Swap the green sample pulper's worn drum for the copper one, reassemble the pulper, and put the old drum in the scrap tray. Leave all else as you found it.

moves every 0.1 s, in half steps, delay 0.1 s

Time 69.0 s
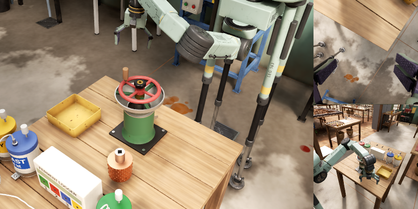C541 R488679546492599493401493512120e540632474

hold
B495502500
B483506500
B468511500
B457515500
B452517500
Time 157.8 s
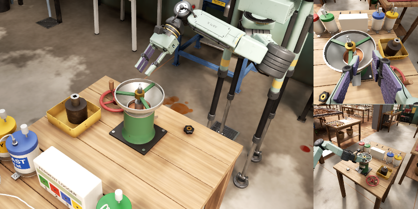C541 R500666490444560443428499570030e606640468

R448530582499536498500
R452548576500536500500
R455566572502536499500
R458576566502538499500
R462584560500538500500
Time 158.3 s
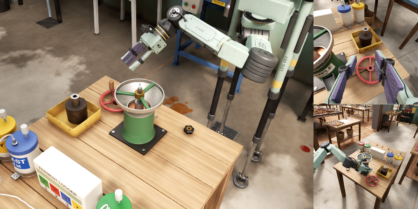C541 R486678512429561464455500589042e594645469

R466588554500536500500
R470582548500532500500e486548498
R477566535500524500500
R486546522500516500500
R494520510501508502500
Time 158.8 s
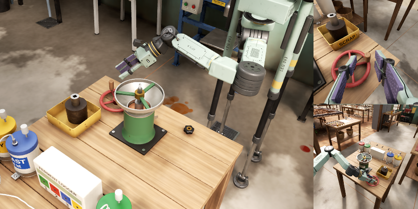C541 R478698524422561485481501598042e588658468

hold
hold
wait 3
R501500497
hold
hold
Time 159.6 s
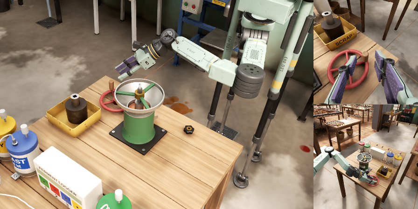C541 R478700525421560487484500599042e589661468

hold
R488524497
R475548494501500497500
R462558494
R457550494e469526510
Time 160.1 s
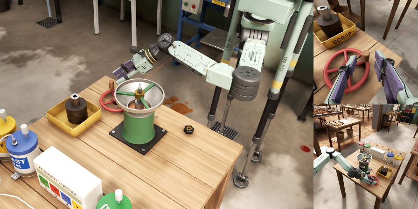C541 R474706524422561487483500599042e587664468

R463536493
R475522494
R488510497
R496502500
hold
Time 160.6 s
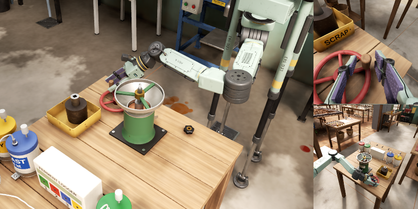C541 R467713523422561487484500599042e581669470

R500500500500500500460
R500500500500500500460
R500500500500500500460
hold
hold
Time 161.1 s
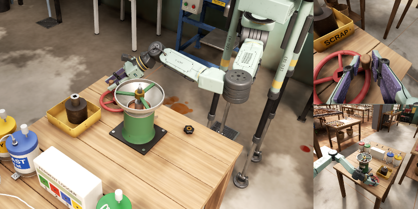C541 R467714523422561487484500599023e581669470

hold
hold
hold
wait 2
R500488500
R500474500499500498500
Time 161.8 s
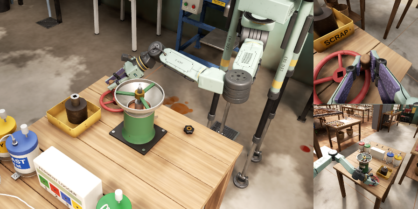C541 R467714523422561487484500599019e581669470

R500452500499496498500
R500432500497494499500e493456503
R500412500498492501500e489442510
R500398500498488501500e486432513
R500392500500486500500
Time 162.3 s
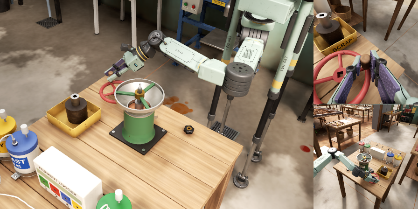C541 R467700523423562484479500598019e580660471

R500392500498488501500
R500392496498488501500
R501390493497486499500
R507396486497486499500
R509398473498484501500
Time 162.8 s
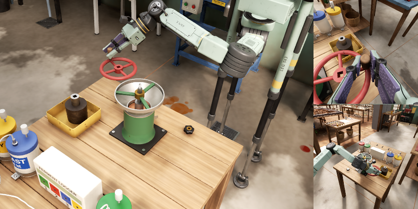C541 R467671522426562474467500594019e577643475

R518406454498484501500
R524418438498482501500e523480498
R530442419500482500500e528508484
R533466407500484500500e540516477
R539486400498484501500
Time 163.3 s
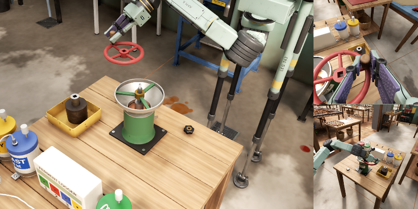C541 R472648508431562463453500588019e582636476

R539498400498486501500
R539502400497486499500
R538504402499488498500
R531512421499490498500
R522520448500492500500
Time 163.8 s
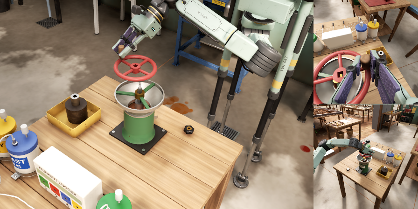C541 R483647479436562454442500581019e599641469

R510516475
hold
hold
R501498502
hold
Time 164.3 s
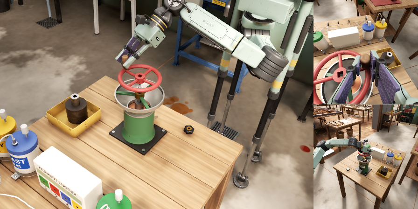C541 R485650474437562453440499580019e601643468

R500498500497500499500
R501504502
R502512504
R503520501
R502522499
R500520500499500498500
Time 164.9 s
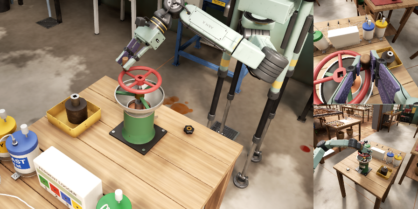C541 R485654474437562452439500580019e602645467

R501520502
R501522502
R502522499
R500520500
R501520502
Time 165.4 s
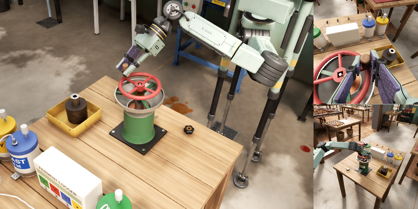C541 R485659474438562452440501580019e602647467

R501514502
R503506501
hold
hold
hold
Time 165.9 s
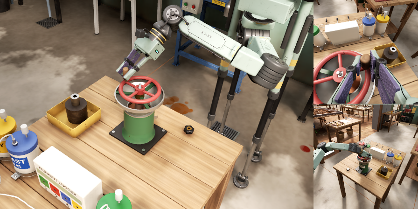C541 R485662474438562452440501580019e603649466

R500500500500500500523
hold
hold
hold
hold
hold
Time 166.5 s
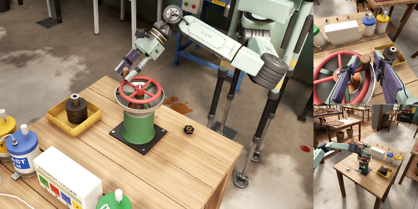C541 R485662474438562452440501580040e603649466

R504490505
R515470513
R532460516502498499500
R551464513507494497500
R572482508514488491500
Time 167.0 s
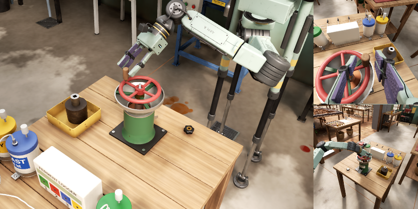C541 R489657477438562452439500579042e604646467

R594502502520482486500
R607516498525478483514
R611522496527476483500
R601528494527476483500e568484508
R590538493527476483500e564486509
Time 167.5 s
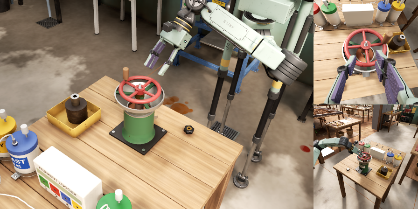C541 R514657477453577456427494568048e618644467

R581552493527476483500e554502505
R568564490527476483500e551496509
R558572486527478483500e542498509
R551578487527478483500
R542582486527476483500
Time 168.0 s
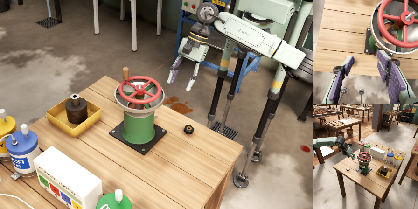C541 R536674474476593471412492547056e634644469

R537590485527476483500
R531592485525478483500
R528598484526478485500
R522592485524480486500
R515578486519484489500e499546494
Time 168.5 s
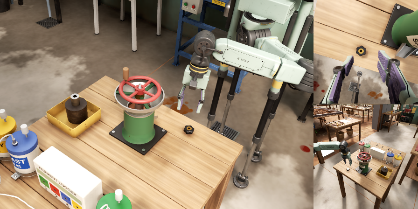C541 R544697470493599490404496528056e636654467

R509552491512488492500
R505524496505494496500
R500504500
hold
hold
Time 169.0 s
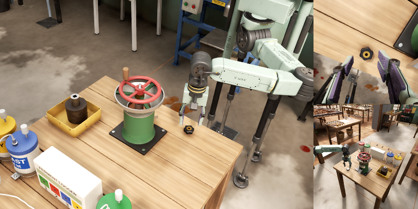C541 R546708468500600500402500519056e636660466

hold
R500518500
R498538501
R498548501
R500544500
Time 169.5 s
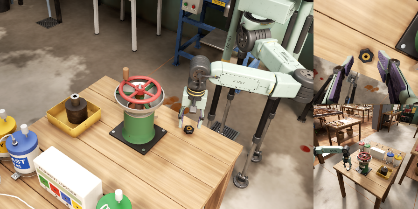C541 R546714469500600500402500519056e636662466

R500536500
R500526500
R500512500
hold
R500500500
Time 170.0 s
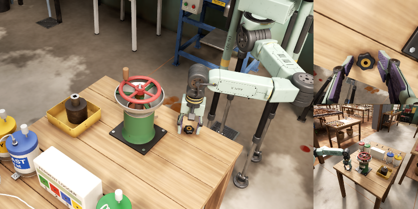C541 R546721469500600499402500519056e636666466

R500500500500500500460
R500500500500500500460
R500500500500500500460
R500500500500500500460
R500500500500500500460
hold
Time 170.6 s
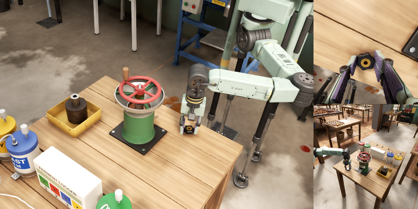C541 R546721469500600499402500519038e636666466

hold
hold
hold
hold
R500478500500498500500
R500452500500492500500
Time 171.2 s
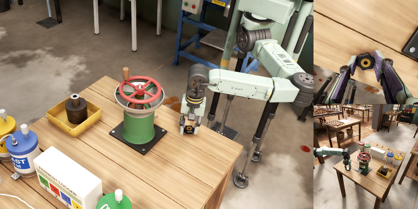C541 R546719469500600499402500518037e636665466

R500424500500482500500
R500406500500474500500
R500394500500470500500e496416511
R500394500502468499500e496410515
R500388500500466500500e493420517
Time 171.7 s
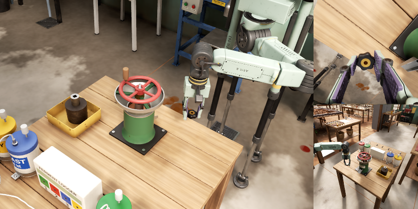C541 R546697468500600499400500498037e636653467

R498394501500468500500
R496392500500466500500
R488394499502464499500
R479402499502464499500
R468410498499464498500e451454512
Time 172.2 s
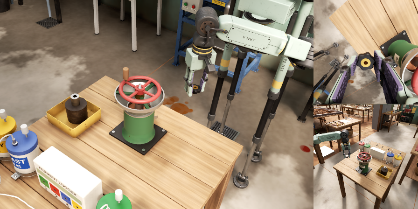C541 R545668468500600500406500466037e632633472

R454426496497464499500e439466507
R439440493500462500500
R423458492500462500500
R410476492498464501500
R398490491498466501500
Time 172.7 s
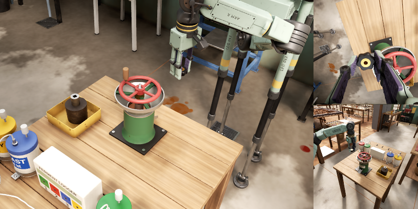C541 R529651467501600501424501436037e615622476

R394502491498466501500
R391510490498466501500
R398516491498470501500
R426532493496478502500
R456546496496488502500
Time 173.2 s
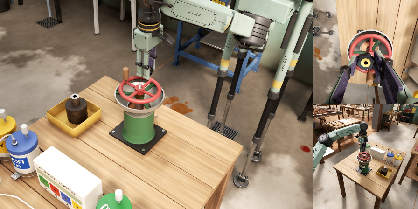C541 R501652465502600501446502416037e585621482

R482534495499496503500
hold
R500502500
hold
hold
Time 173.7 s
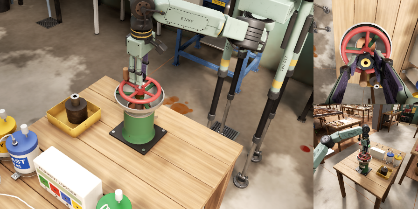C541 R498657465501600500449500414037e582624482

hold
R502510499
R501518497
R501520497
R500516500
R500510500
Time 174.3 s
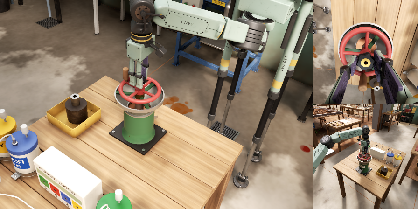C541 R498660465501600500449500414037e582625481

R500504500
hold
hold
R500508500
R500514500500508500500
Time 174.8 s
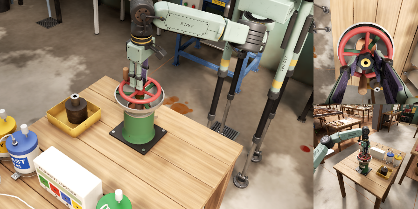C541 R498662465501600500449500414037e583626480

R500510500500546500500
R500504500500586500500
R500504500502608499500
R500504500502610499500
R500504500502610499500
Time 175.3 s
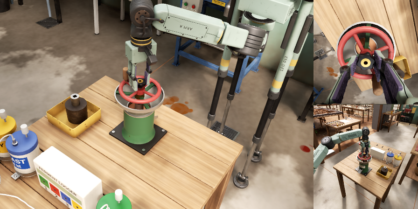C541 R498663465501600500408500461037e583628479

R500504500502610499500
R502504499502610499500
R502504499502612499500
R502504499502612499500
R502504499502610499500
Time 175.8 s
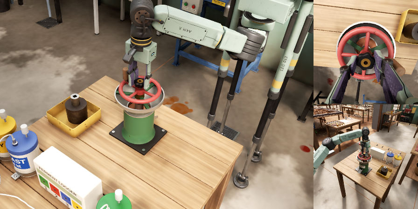C541 R498663465500600500419500559037e582632478

R502504499502610499500
R502504499502612499500e491520495
R502504499501612497500
R502504499501612497500
R502504499502612499500
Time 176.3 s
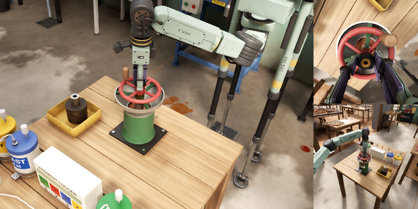C541 R497663465500600500508500600037e581635477

R502504499502610499500e503492501
R502504499501610497500
R501504497501610497500
R501504497502614499500
R501504497502610499500
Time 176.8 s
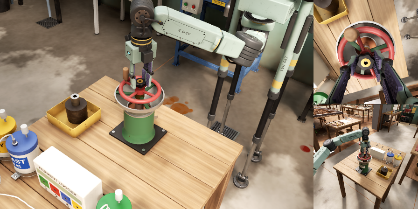C541 R498663465500600500590500544037e581635477

R501504497501608497500e502492504
R501504497501610497500
R501504497501612497500
R501504497501610497500
R501504497501610497500
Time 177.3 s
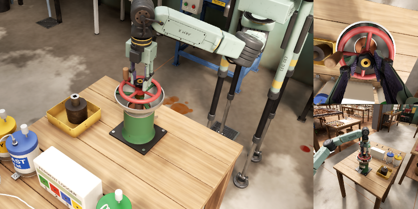C541 R498664465500600500584500446037e581636476

R501504497501602497500
R501504497501564497500
R499504498499522498500
R499504498499504498500
hold
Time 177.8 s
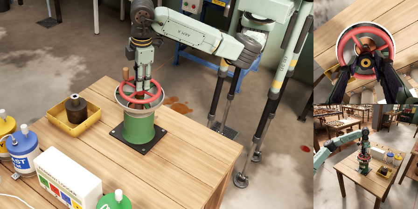C541 R498664465500600500539500408037e580637476

R501504497499498498510
R501504497499492498509
R499504498499480498500
R500500500500444500500
R500498500500408500500
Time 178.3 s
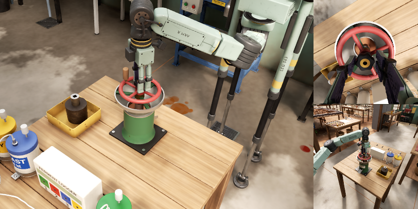C541 R498664465501600500550500414047e580637476

R500500500499392498500
R500500500499388498500
R500498500498388501500
R500498500498386501500
R500500500500390500500
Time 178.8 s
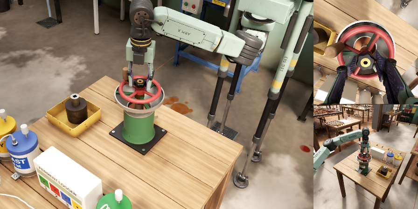C541 R498664465501600500600499497046e581635477

R500500500500388500500
R500500500498390501500
R500500500498386501500
R500500500500388500500
R500498500500390500500
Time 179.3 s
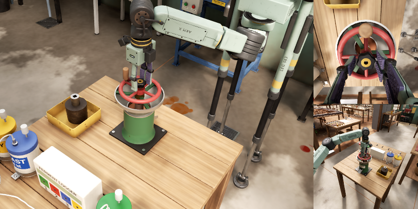C541 R498664465501600500552500585046e582631478

R500498500500390500500
R500500500498388501500
R500500500497386499500
R500500500500388500500
R500500500500388500500
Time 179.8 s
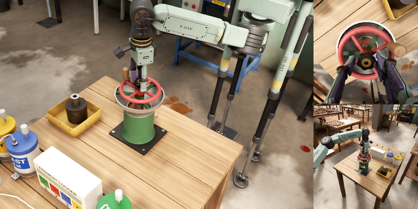C541 R498664465501600500452501588046e583628479

R500498500500390500500
R498498501498390501500
R500500500498388501500e503496501
R502500499500388500500
R502502499500386500500e499502498
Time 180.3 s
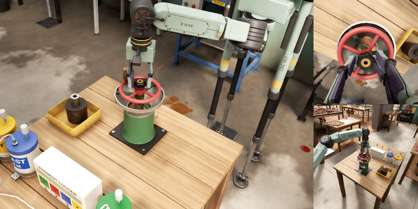C541 R498664465500600500400500503047e583624481

R500498500500388500500e496504497
R500500500500396500500
R500500500500434500500
hold
hold
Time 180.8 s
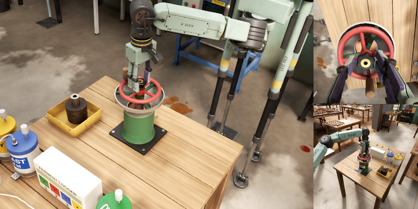C541 R498664465501600500429501429046e584624481

R500500500500500500500
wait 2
R500500500500508500460
R500500500500522500460
R500500500500556500460
R500500500500592500460
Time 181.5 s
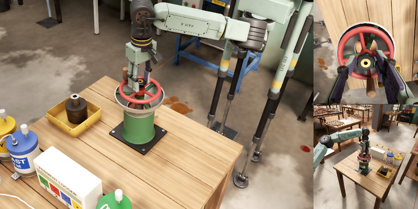C541 R498663465501600500424501435042e584624481

R500500500500608500490
R500500500502610499490
R500500500502612499490
R500500500502614499500
R501500502502612499500
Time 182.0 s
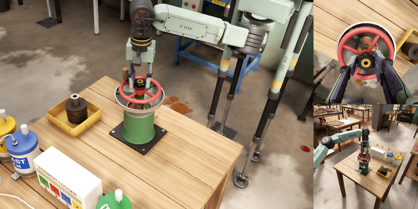C541 R498663464501600500403501524038e583628479

R501500502502612499500
R503500501502612499500
R503500501502610499500
R503500501502610499500
R503500501502612499500
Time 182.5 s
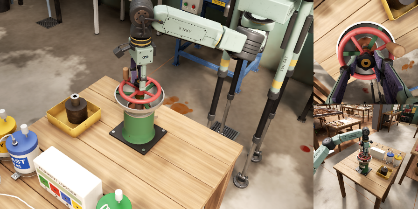C541 R497663465501600500473501596038e582631478

R502498499502610499500
R504498498502612499500
R504498498502612499500
R504498498501614497500
R504498498501612497500
